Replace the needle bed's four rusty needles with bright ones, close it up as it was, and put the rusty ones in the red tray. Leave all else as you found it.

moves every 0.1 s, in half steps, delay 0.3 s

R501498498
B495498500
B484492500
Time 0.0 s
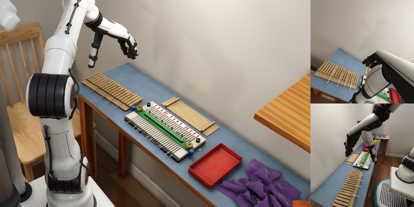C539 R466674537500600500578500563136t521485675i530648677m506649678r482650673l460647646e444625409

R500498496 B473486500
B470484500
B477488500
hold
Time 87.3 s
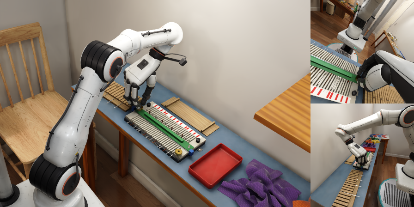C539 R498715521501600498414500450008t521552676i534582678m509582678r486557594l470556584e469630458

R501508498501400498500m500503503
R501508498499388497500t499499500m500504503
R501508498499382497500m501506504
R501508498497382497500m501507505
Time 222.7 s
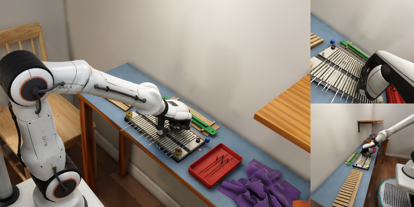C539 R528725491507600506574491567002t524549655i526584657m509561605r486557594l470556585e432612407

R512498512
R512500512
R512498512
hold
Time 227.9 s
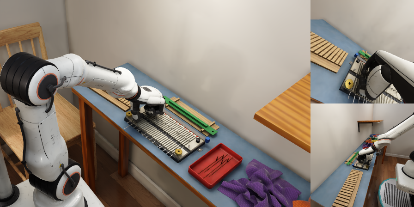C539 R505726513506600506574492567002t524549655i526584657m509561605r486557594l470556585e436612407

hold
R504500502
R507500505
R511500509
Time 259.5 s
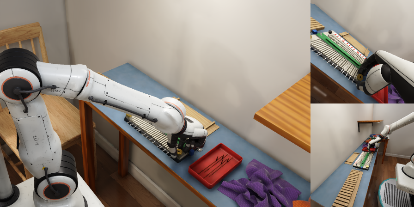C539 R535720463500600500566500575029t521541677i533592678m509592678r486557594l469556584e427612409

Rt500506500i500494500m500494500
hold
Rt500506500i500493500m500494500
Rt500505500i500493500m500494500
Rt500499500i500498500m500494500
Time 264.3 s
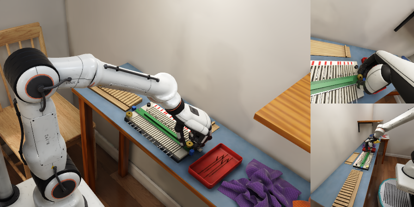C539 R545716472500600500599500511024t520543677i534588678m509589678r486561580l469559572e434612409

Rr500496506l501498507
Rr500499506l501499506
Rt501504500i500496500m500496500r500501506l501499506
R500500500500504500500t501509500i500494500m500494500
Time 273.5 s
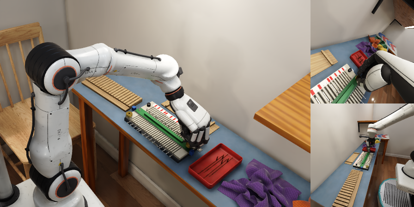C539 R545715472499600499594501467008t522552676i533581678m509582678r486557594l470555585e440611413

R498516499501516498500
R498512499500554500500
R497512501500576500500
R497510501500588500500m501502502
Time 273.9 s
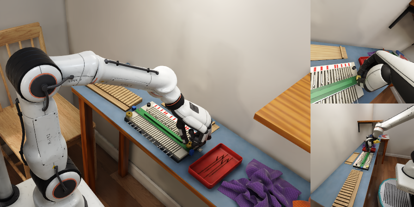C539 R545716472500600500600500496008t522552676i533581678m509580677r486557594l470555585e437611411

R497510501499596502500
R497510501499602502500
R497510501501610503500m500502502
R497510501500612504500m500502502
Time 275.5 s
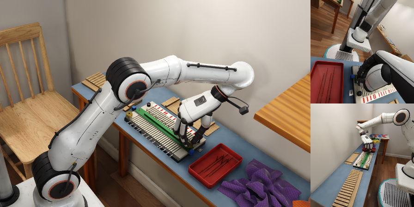C539 R545716472499600499400499494007t522552676i533581678m508580677r486557594l470555585e488630436

R497498501500406500500m500499498
R497498501500394500500m500498498
R496498500498386499500m500498498
R496496498498384499500
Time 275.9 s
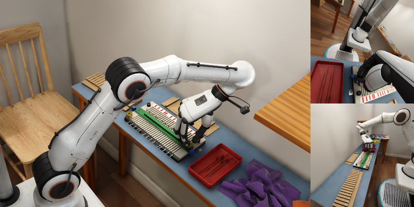C539 R546715472500600501407500462010t522552676i533581678m509584680r486557594l470555585e485630440

R498498499498382499500
R498498499498382499500
R496496498499382497500
R496496498499386497500
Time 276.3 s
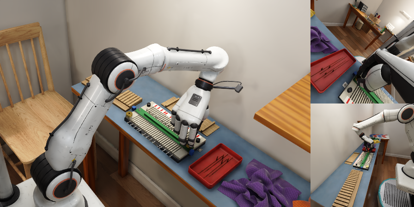C539 R545715472499600501468501405008t522552676i533581678m509582678r486557594l470555585e472623441

R497496497501392498500
R497498497501394498500
R497496497502398496500
R498496499503412497500
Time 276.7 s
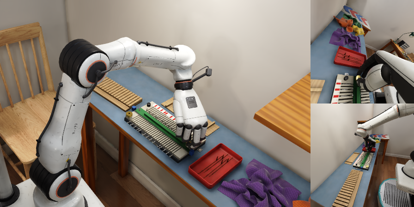C539 R545715472499600500543500410008t522552676i533581678m509582678r486557594l470555585e458616431

R498496499503420499500
R499498497503428499500
R499496497503456497500
R499496497503484497500
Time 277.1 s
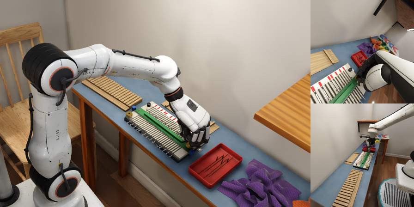C539 R545715472499600499596501471008t522552676i533581678m509582678r486557594l470555585e439611413

hold
hold
R500508500
R500516500500506500500
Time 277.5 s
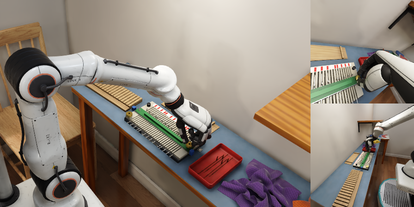C539 R545715472500600500600500498008t522552676i533581678m509582678r486557594l470555585e435612410

R500514500500534500500
R498510499500564500500
R498510499499580502500
R498510499499592502500
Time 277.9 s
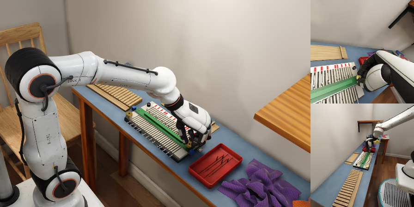C539 R545716472500600500600500493008t522552676i533581678m509581677r486557594l470555585e437611411

R497510501499600502500m500502502
R497510501498604504500
R499510502498606504500
R499510502498612504500m500502502
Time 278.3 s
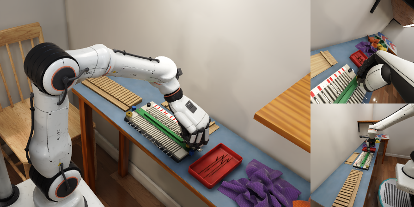C539 R545716472502600501576499435008t522552676i533581678m509580677r486557594l470555585e450613424

R499510502500616504500m500502503
R499510502501618503500
R499510502501616503500
R500512500503616503500
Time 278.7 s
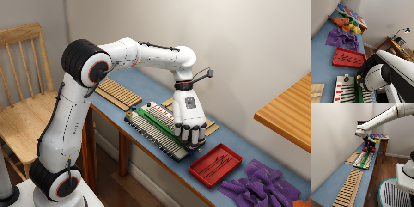C539 R545716472502600500504500400008t522552676i533581678m509581677r486557594l470555585e469621440

R502512501504616502500m500503502
R503510499502610501500
R503510499502604501500
R501506498502584501500m500505503
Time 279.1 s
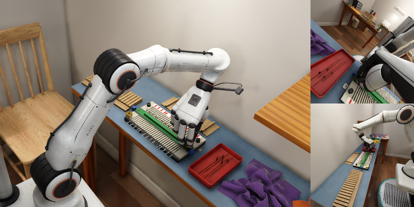C539 R545716472500600499425500434008t522552676i533581678m509580677r486557594l470555585e484630442

R501496498503544499500
R501490498503498499500
R498492499503450499500m500504502
R497496501503418499500m500499499
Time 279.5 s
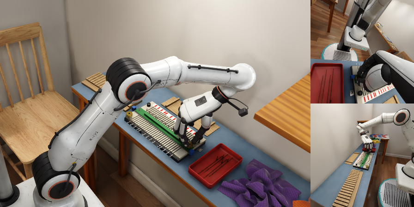C539 R545716472500600499400499493007t522552676i533581678m509580677r486557594l470555585e488630437

R497498501500400500500m500497498
R497498501498390499500
R496498500498384499500
R496498498498382499500
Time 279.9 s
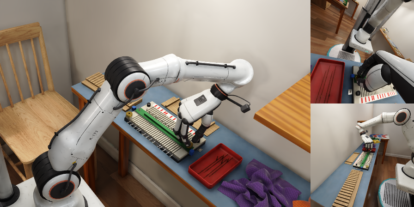C539 R546715472500600501410501456009t522552676i533581678m509584679r486557594l470555585e485630441

R497498497498384499500
R496496498498384499500
R496496498499384497500
R498498499499390497500
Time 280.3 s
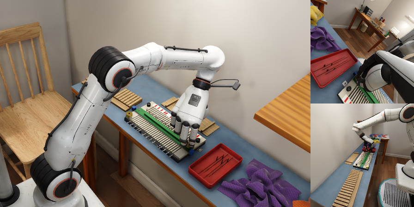C539 R545715472499600501476501403008t522552676i533581678m509582678r486557594l470555585e470622440

R498498499499394497500
R496496498501398498500
R497496497503402499500
R497496497503416497500
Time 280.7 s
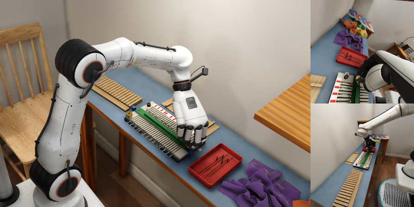C539 R545715472499600500559500419008t522552676i533581678m509582678r486557594l470555585e452613426

R499496497503424497500
R499500497503438499500
R499510497501466498500
R501516498502502496500
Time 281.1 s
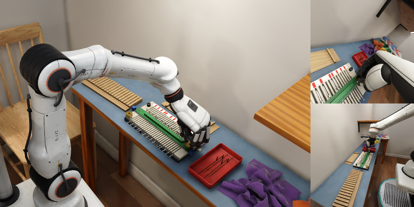C539 R545715472499600499597501476008t522552676i533581678m509582678r486557594l470555585e438611412

R498512499503544499500
R496510498502572501500
R497510501499584502500
R499510502499594502500m500502502
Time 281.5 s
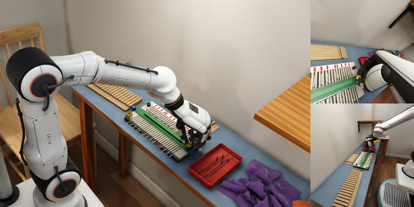C539 R545716472501600499600499495008t522552676i533581678m509580677r486557594l470555585e436611410

R499510502499602502500
R497510501499606502500
R497510501498610504500m501502502
R499510502500614504500
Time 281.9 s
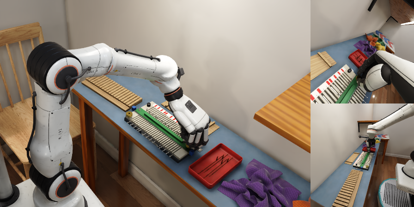C539 R545716472501600501579500438008t522552676i533581678m509580677r486557594l470555585e447612421

R499510502501614503500m501503503
R499510502501618503500
R501510503501616503500
R502512501504618502500m499502502
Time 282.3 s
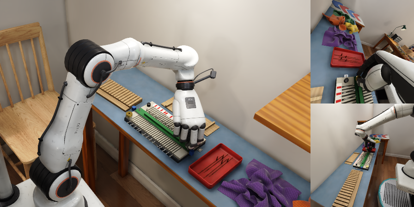C539 R545716472501600500497500400008t522552676i533581678m509582677r486557594l470555585e470622440

R502512501504618502500
R503510499502606501500
R503510499502600501500
R502508496502574501500m500504503
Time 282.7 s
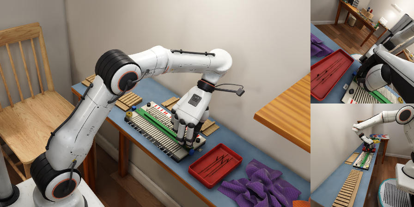C539 R545716472501600499420500440008t522552676i533581678m509581677r486557594l470555585e485630441

R502508496503534499500
Rm501505504
Rm501506504
hold
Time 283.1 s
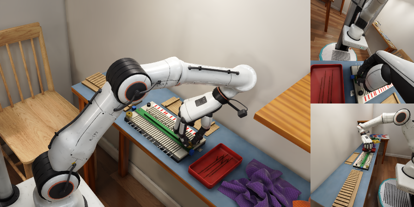C539 R545716472499600499400499498007t522552676i533581678m508580677r486557594l470555585e488630436

R501504498
R501494498500498500500m500507504
R499490497500474500500
R498494499500438500500
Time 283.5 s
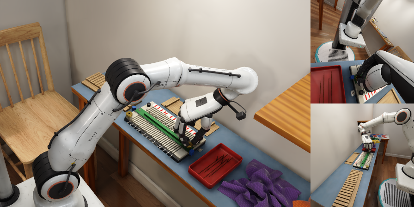C539 R545716472500600500400500499007t522552676i533581678m509580677r486557594l470555585e487630435

R497498501500412500500m500498498
R497500501498396499500m500496497
R497498501498386499500m500496497
R496496500498384499500
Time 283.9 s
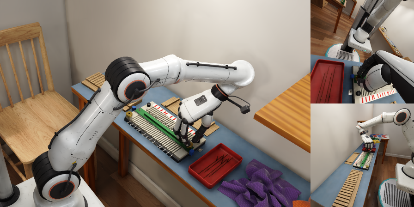C539 R546715472500600501405500468011t522552676i533581678m509586681r486557594l470555585e487630438

R496498498498384499500
R497498497498386499500
R498498499499384497500
R498496499499386497500
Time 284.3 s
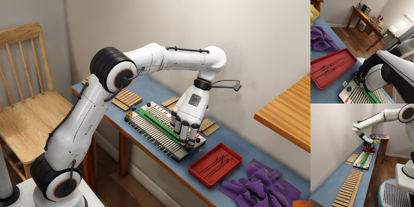C539 R545715472499600501462501407009t522552676i533581678m509582678r486557594l470555585e477626442

R496496498499392497500
R497496497501394498500
R497496497501396498500
R497496497503408497500
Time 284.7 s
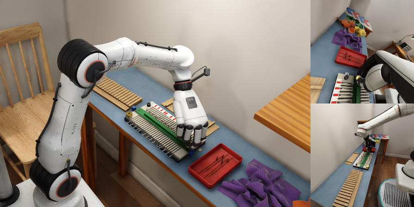C539 R545715472499600500555500417009t522552676i533581678m509582678r486557594l470555585e455614429

R496496498503418497500
R499496497503424499500
R501504498503446499500
R501514498503478497500
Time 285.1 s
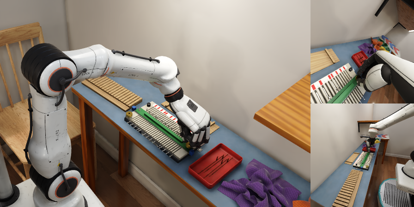C539 R545715472499600499597501474009t522552676i533581678m509582678r486557594l470555585e440611413

R499514497501516498500
R496510498500554500500
R497510501500576500500m500501502
R497510501500588500500
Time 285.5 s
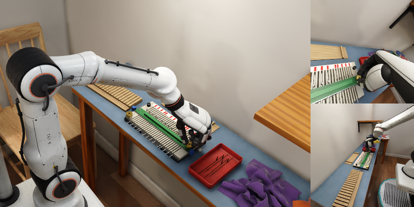C539 R545716472500600500600500493008t522552676i533581678m509581677r486557594l470555585e437611411

R498510499499596502500
R498510499499604502500m500501502
R499510502499610502500
R499510502500612504500m500503502
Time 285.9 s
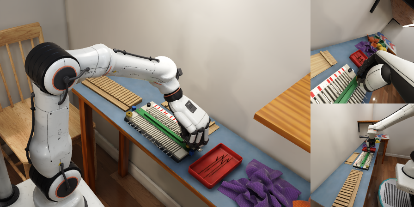C539 R545716472501600500582499442008t522552676i533581678m509581677r486557594l470555585e445612418

R499510502500616504500m500503502
R499510502501616503500
R499510502501616503500
R502510501501616503500m500502502
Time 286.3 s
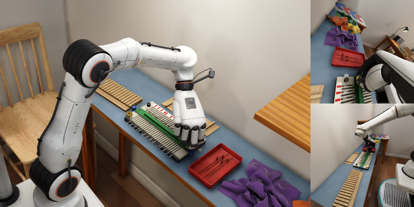C539 R545716472501600500501500400008t522552676i533581678m509581677r486557594l470555585e467620439

R502510501502618501500m501502503
R502510501502614501500
R501510498502606501500
R503510497502596501500m500503503
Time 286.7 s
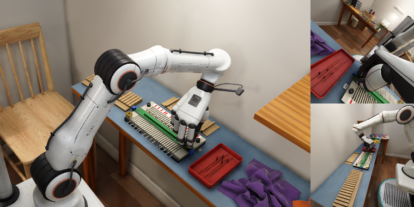C539 R545716472501600499423500436008t522552676i533581678m509581677r486557594l470555585e483629442

R503500497503558499500m500504503
R502492496503516499500m500505503
R499492497503468499500
R498494499503428499500
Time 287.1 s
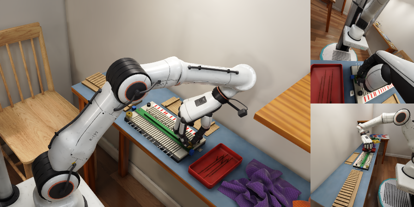C539 R546716472500600499400499496008t522552676i533581678m509581678r486557594l470555585e488630436

R497498503500406500500m500499498
R497498501498392499500m500497498
R497498501498386499500
R496496500498384499500
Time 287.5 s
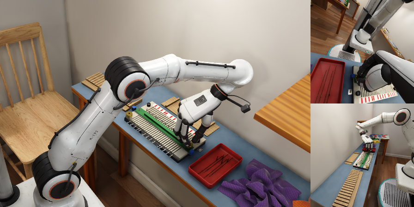C539 R546715472500600501411500454010t522552676i533581678m509584680r486557594l470555585e485630440

R496498498498384499500
R497496497499384497500
R499496497499386497500
R498496499499388497500
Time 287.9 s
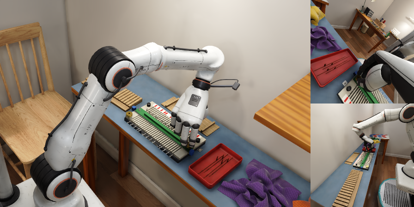C539 R545715472499600501468501405008t522552676i533581678m509581678r486557594l470555585e476625442

R496498498499390497500
R496496498501394498500
R496496498503400499500
R497496497503410497500
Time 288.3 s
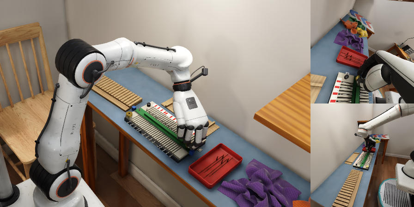C539 R545715472499600499561500421008t522552676i533581678m509581678r486557594l470555585e453614427

R499496497503418497500
R499496497503428499500
R501496498503456497500
R501496498503486497500
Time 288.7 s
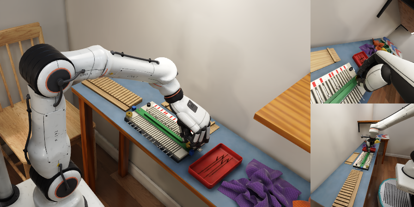C539 R545715472499600499598501479008t522552676i533581678m509581678r486557594l470555585e439611413

hold
R500498500501500498500
hold
hold
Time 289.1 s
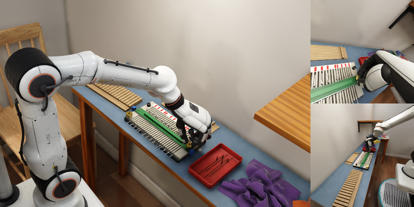C539 R545715472500600500600500498008t522552676i533581678m509581678r486557594l470555585e435611410

R500508500
R501518498500504500500
R499514497500530500500
R496510498499562502500
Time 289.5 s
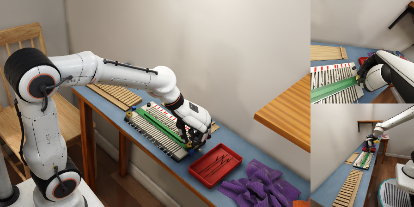C539 R545715472500600500600500498008t522552676i533581678m509581678r486557594l470555585e435611410

R498510499499580502500m500502501
R498510499499592502500
R497510501499598502500m500503502
R497510501499604502500
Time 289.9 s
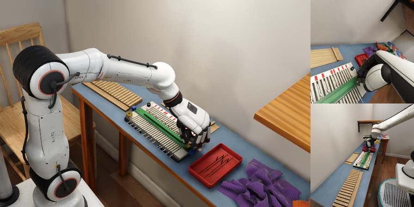C539 R545716472501600500595500468008t522552676i533581678m509580677r486557594l470555585e439611413

R497510501498608504500
R500510500498612504500
R500510500500616504500m499502502
R499510502501618503500m499502503
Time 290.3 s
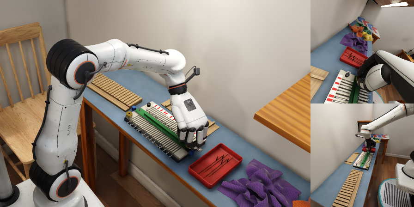C539 R545716472502600500538500407008t522552676i533581678m509581677r486557594l470555585e458616432

R499510502501614503500
R500510500503616503500m500503503
R500510500504618502500
R502510501502610501500m501504503
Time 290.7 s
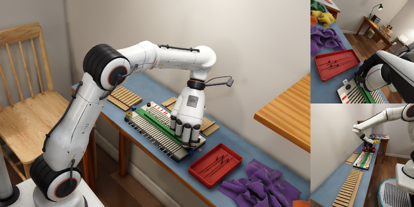C539 R545716472501600499453500412008t522552676i533581678m508581678r486557594l470555585e477626443

R501510498502602501500
R501506498502588501500m501505503
R501498498504548502500
R501490498504504500500m500506503
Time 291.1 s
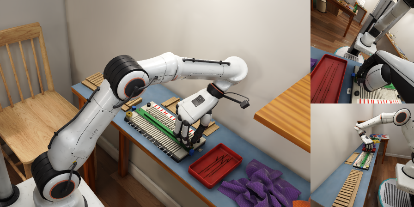C539 R545716472500600499403500477007t522552676i533581678m509579677r486557594l470555585e487631439

R498492499503454499500
R496496500501420498500m500501500
R497500501500402500500m500497498
R498498499498392499500m500496498
